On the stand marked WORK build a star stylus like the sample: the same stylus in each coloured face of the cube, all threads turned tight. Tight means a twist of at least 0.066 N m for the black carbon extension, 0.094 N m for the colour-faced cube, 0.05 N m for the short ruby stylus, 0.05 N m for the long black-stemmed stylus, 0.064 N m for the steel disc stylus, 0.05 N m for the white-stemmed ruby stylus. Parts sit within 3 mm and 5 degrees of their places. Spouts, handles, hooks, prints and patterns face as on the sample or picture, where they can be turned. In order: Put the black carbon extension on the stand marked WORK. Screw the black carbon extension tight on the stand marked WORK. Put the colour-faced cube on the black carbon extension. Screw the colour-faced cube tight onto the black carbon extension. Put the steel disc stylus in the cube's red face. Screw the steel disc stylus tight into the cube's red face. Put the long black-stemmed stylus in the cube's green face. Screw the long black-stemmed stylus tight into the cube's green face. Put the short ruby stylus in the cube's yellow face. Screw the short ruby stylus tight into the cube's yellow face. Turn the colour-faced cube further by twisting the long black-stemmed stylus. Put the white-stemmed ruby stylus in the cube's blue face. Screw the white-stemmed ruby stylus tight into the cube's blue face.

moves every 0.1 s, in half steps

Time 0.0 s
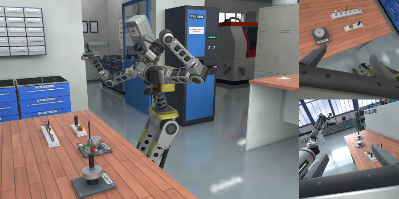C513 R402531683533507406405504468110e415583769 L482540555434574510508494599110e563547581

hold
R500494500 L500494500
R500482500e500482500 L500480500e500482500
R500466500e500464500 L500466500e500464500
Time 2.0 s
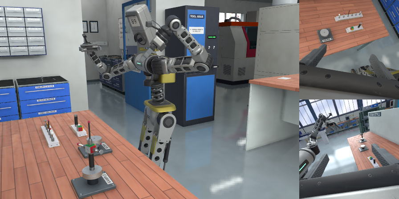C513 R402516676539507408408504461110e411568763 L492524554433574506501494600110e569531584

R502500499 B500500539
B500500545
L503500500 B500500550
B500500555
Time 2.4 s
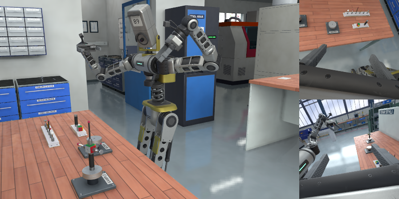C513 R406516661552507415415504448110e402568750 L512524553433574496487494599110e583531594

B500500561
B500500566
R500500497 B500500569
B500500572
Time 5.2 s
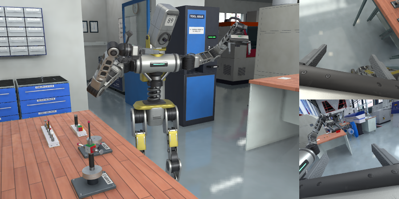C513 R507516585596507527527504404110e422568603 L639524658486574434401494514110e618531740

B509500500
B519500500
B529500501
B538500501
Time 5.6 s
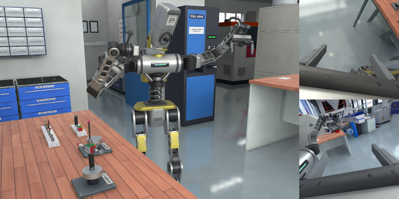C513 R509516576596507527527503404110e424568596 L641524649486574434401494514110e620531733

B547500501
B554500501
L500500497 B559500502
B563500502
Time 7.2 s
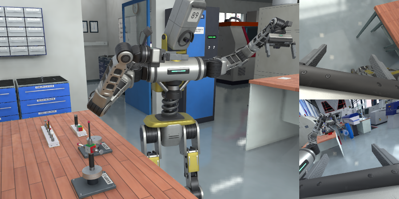C513 R530516494596507529528504404110e446568512 L662524569487574434401493513110e639531652

B499500488
B500500478
B500500468
L499500496 B501500459
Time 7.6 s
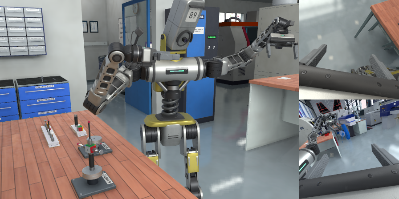C513 R522516495598507521521504402110e440568518 L659524560482574435402493520110e642531645

R498500501 B501501451
R497500500 B500501444
B500500437
L498500501 B500499431
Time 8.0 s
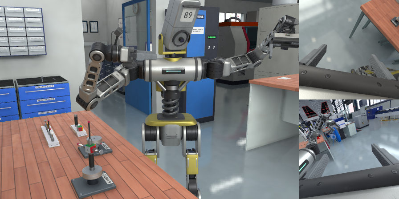C513 R503516498600507503503504400110e428568534 L650524536470574440408493538110e649531624

B500500427
L499500498 B500500424
B500500422
B500500421
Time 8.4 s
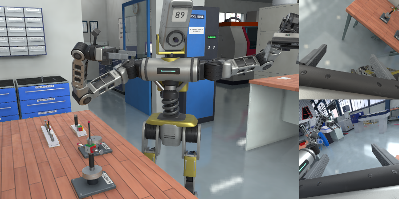C513 R480516507598507479479504402110e415568559 L631524509457574449419493558110e651531596

R498500501 B500500422
B500500424
B500500428
B500500432
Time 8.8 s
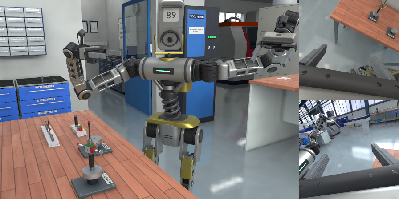C513 R459516521590507457457504410110e409568587 L607524488446574460435493576110e647531567

B500500437
B500500444
R502500499 B500500452
L503500500 B500500460
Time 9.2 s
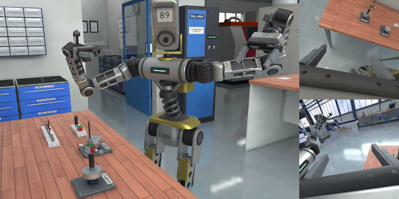C513 R447516533582507443443504418110e408568609 L588524477440574469448493585110e639531547

B500500469
B500500478
R502500499 L501500502 B500500488
L503500500
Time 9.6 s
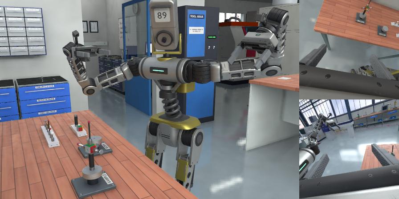C513 R444516538578507438438504422110e409568617 L581524474439574473453494588110e635531539

L503500500
hold
hold
hold
R492514509504500502500
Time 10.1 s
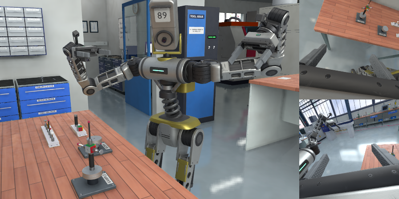C513 R444516538579507439438504421110e409568617 L581524474439574473453494588110e635531539

R481530519509500506460
R466556535518502514460
R452580550528502521460
R446588558535502527460
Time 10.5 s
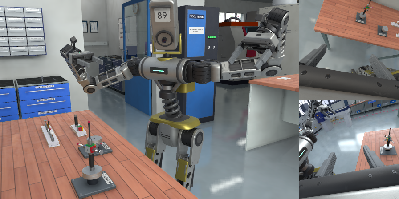C513 R435531547576527440436509423055e408567627 L581524474438574473453494588110e635531539

R444590556538504531467
R448586554541504535500
R451582551541504535500
R450578550538506534500
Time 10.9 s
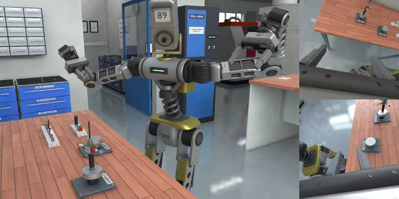C513 R424549558562561451431514429037e407561638 L581524474438574473453493588110e635531539

R450576550538508534500
R451576551537508537500e501472534
R450576550537508537500e502468536
R448576551536508535500
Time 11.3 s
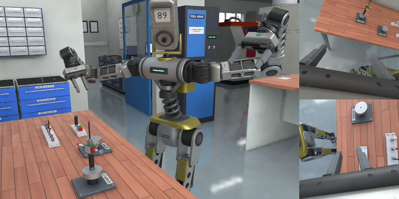C513 R412566570539587469423513438037e408556646 L581524474438574473453493588110e635531539

R448578554535510537500
R444584556535510537500
R443588557535512537500
R448590551529510533500
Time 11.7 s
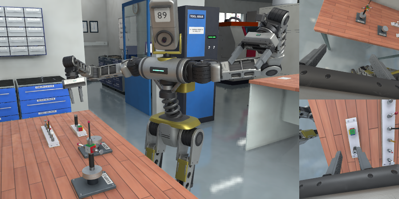C513 R400585582511599492415505447037e410554652 L581524474438574473453494588110e635531539

R460588540523508528500
R478568524513506518500
R492544509
R498520501501502502500
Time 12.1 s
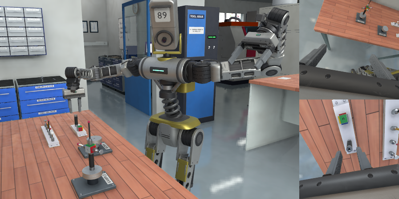C513 R396599586501600500413500450037e411555656 L581524474438574473453494588110e635531539

R500506500
hold
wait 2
R500510500
R500522500
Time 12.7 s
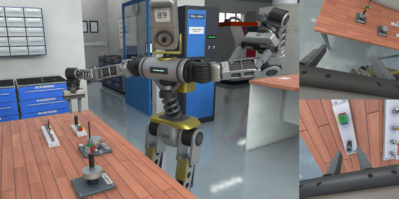C513 R396600586500600500413500451037e411555656 L581524474439574473453494588110e635531539

R499540498
R500550497
R502542499
R500528500498500501491
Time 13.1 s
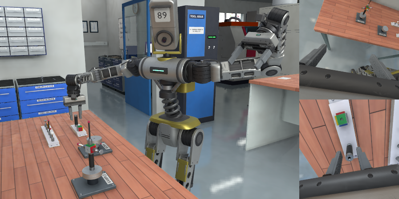C513 R396609586501600500413501451037e412557656 L581524474439574473453494588110e635531539

R499516498
R500506500500500500484
R500502500
hold
hold
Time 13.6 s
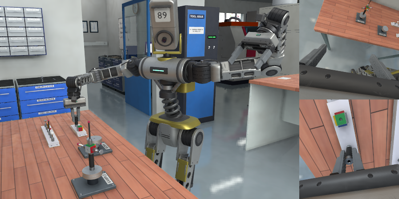C513 R396611586500600500413500451016e412558656 L581524474438574473453494588110e635531539

R500498500500498500500
R500486500500494500500
R501468494498488501500
R509456476495474506500
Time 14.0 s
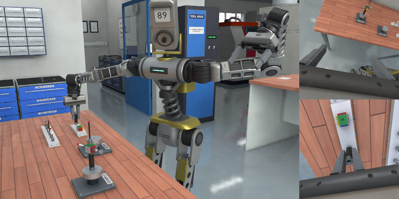C513 R396606585499600499417499444016e412557656 L581524474439574473453494588110e635531539

R523450453488454514500
R532452429480438527500
R536458411474426539500
R542464402477416547500
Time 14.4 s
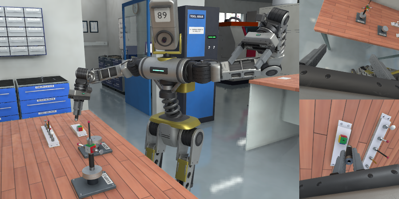C513 R403596568481596478458472414016e410558652 L581524474439574473453494588110e635531539

R547466398484412549500
R548468400499410546500
R550474403515412541500
R553478406526412535500
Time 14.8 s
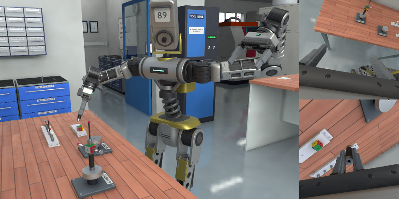C513 R415590546471589464532473409016e408564634 L581524474439574473453494588110e635531539

R554478408533410528500
R558482410542410513500
R560486413550412500500e515452362
R563490416552414489500e526428367
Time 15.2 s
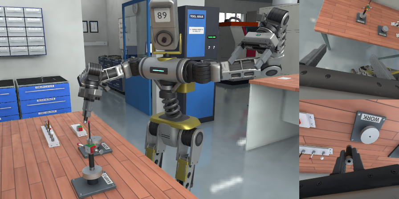C513 R427587527485597480585502447016e409558605 L581524474439574473453494588110e635531539

R559494422547420483500e538422377
R547504433533436483500e543444403
R535516447517452490500e540478430
R517528470508468494500e523502468
